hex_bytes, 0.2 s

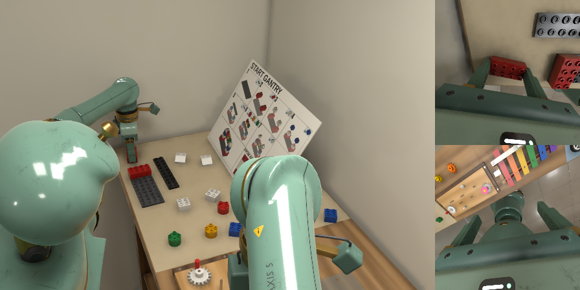R 62 502 366, 0 100 0, 10 0 -99, 110. L -259 801 1202, 1 100 1, 19 0 -98, 62. Base. Camera 821, 1 54 84, 100 -1 0

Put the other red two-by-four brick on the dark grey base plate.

8008008008008008000008037FD7F0800800800866800800800
